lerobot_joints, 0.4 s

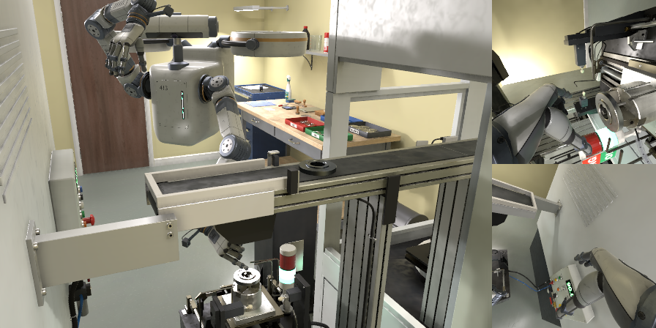R joints 148 9 -96 83 -69 90 -107, 381 50 855, 0 0 -100, 100 0 0, 96, tips 15 -12 123, 21 106 124, 4 106 125, -13 107 122, -28 104 102. L joints 49 34 -119 71 24 -93 91, 324 387 258, -41 73 -55, -87 -49 -1, 72, tips 15 12 123, 15 -105 124, 6 -43 74, -10 -40 66, -21 -39 60. Torso joints 906. Camera 1443 880 998, -87 -38 -32, -40 92 0
{"right_j1.pos": 148.1, "right_j2.pos": 9.0, "right_j3.pos": -95.9, "right_j4.pos": 82.5, "right_j5.pos": -69.1, "right_j6.pos": 90.3, "right_j7.pos": -107.5, "right_grip.pos": 100, "right_thumb_x.pos": 14.9, "right_thumb_y.pos": -12.0, "right_thumb_z.pos": 123.1, "right_index_x.pos": 21.1, "right_index_y.pos": 105.6, "right_index_z.pos": 124.2, "right_middle_x.pos": 3.9, "right_middle_y.pos": 106.3, "right_middle_z.pos": 125.3, "right_ring_x.pos": -12.6, "right_ring_y.pos": 106.7, "right_ring_z.pos": 121.6, "right_little_x.pos": -28.2, "right_little_y.pos": 104.3, "right_little_z.pos": 102.2, "left_j1.pos": 49.1, "left_j2.pos": 33.6, "left_j3.pos": -118.7, "left_j4.pos": 71.3, "left_j5.pos": 24.3, "left_j6.pos": -92.7, "left_j7.pos": 91.1, "left_grip.pos": 75, "left_thumb_x.pos": 15.1, "left_thumb_y.pos": 12.3, "left_thumb_z.pos": 123.0, "left_index_x.pos": 15.4, "left_index_y.pos": -105.4, "left_index_z.pos": 123.8, "left_middle_x.pos": 5.8, "left_middle_y.pos": -43.2, "left_middle_z.pos": 74.2, "left_ring_x.pos": -10.0, "left_ring_y.pos": -40.2, "left_ring_z.pos": 66.3, "left_little_x.pos": -21.1, "left_little_y.pos": -39.3, "left_little_z.pos": 59.6, "t1.pos": 906.5}

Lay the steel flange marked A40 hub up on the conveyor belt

{"right_j1.pos": 148.1, "right_j2.pos": 9.1, "right_j3.pos": -95.9, "right_j4.pos": 82.6, "right_j5.pos": -69.1, "right_j6.pos": 90.3, "right_j7.pos": -107.5, "right_grip.pos": 100, "right_thumb_x.pos": 14.9, "right_thumb_y.pos": -12.0, "right_thumb_z.pos": 123.1, "right_index_x.pos": 21.1, "right_index_y.pos": 105.6, "right_index_z.pos": 124.3, "right_middle_x.pos": 3.9, "right_middle_y.pos": 106.3, "right_middle_z.pos": 125.3, "right_ring_x.pos": -12.6, "right_ring_y.pos": 106.7, "right_ring_z.pos": 121.6, "right_little_x.pos": -28.2, "right_little_y.pos": 104.3, "right_little_z.pos": 102.2, "left_j1.pos": 39.9, "left_j2.pos": 24.2, "left_j3.pos": -117.3, "left_j4.pos": 49.3, "left_j5.pos": 23.3, "left_j6.pos": -81.9, "left_j7.pos": 90.8, "left_grip.pos": 75, "left_thumb_x.pos": 15.0, "left_thumb_y.pos": 12.0, "left_thumb_z.pos": 123.1, "left_index_x.pos": 15.5, "left_index_y.pos": -105.6, "left_index_z.pos": 124.2, "left_middle_x.pos": 5.9, "left_middle_y.pos": -43.4, "left_middle_z.pos": 74.5, "left_ring_x.pos": -10.3, "left_ring_y.pos": -40.2, "left_ring_z.pos": 67.1, "left_little_x.pos": -20.8, "left_little_y.pos": -39.4, "left_little_z.pos": 59.5, "t1.pos": 906.4}
